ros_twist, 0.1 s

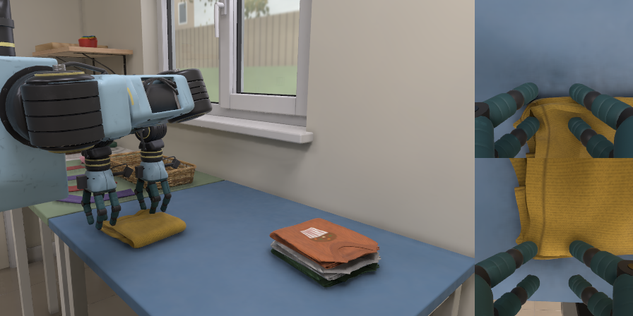R 278 134 36, 0 0 -100, 0 -100 0, 28, tips 18 -22 131, 19 22 131, -19 22 131, -19 -22 131. L 430 133 35, 0 0 -100, 0 -100 0, 27, tips 18 21 131, 19 -22 131, -19 -22 131, -19 22 131. Base. Camera -124 -758 392, 69 69 -21, 71 -70 1

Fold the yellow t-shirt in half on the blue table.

right_twist: {linear: {x: 0.003, y: 0.002, z: -0.039}, angular: {x: 0.00, y: 0.00, z: 0.00}}
right_gripper: {position: 0.028}
right_thumb: {thumb_x: 0.000, thumb_y: 0.000, thumb_z: 0.000}
right_index: {index_x: 0.000, index_y: 0.000, index_z: 0.000}
right_middle: {middle_x: 0.000, middle_y: 0.000, middle_z: 0.000}
right_ring: {ring_x: 0.000, ring_y: 0.000, ring_z: 0.000}
left_twist: {linear: {x: -0.006, y: -0.001, z: -0.033}, angular: {x: 0.00, y: 0.00, z: 0.00}}
left_gripper: {position: 0.027}
left_thumb: {thumb_x: 0.000, thumb_y: 0.000, thumb_z: 0.000}
left_index: {index_x: 0.000, index_y: 0.000, index_z: 0.000}
left_middle: {middle_x: 0.000, middle_y: 0.000, middle_z: 0.000}
left_ring: {ring_x: 0.000, ring_y: 0.000, ring_z: 0.000}
cmd_vel: {linear: {x: 0.000, y: 0.000}, angular: {z: 0.00}}
